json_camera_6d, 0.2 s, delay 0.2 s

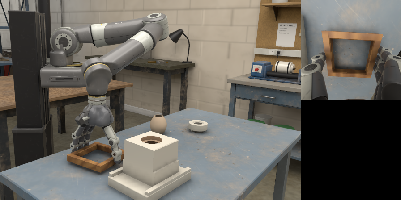R -185 181 1034, -3 97 23, -86 -14 50, 147, tips 0 -86 177, 30 85 179, 0 84 178, -30 84 179. Base. Camera 459, 3 -97 -23
{"arm": {"position": [-0.185, 0.181, 1.034], "rotation": [-0.518, 0.181, -0.836, -0.855, -0.142, 0.499], "gripper": 0.147, "thumb": [0.000, -0.086, 0.177], "index": [0.030, 0.085, 0.179], "middle": [0.000, 0.084, 0.178], "ring": [-0.030, 0.084, 0.179]}, "base": [0.000, 0.000, 0.000]}

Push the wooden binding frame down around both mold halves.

{"arm": {"position": [-0.174, 0.109, 1.010], "rotation": [-0.539, 0.178, -0.823, -0.842, -0.153, 0.518], "gripper": 0.132, "thumb": [0.000, -0.063, 0.183], "index": [0.030, 0.073, 0.182], "middle": [0.000, 0.071, 0.182], "ring": [-0.030, 0.074, 0.182]}, "base": [0.000, 0.000, 0.000]}
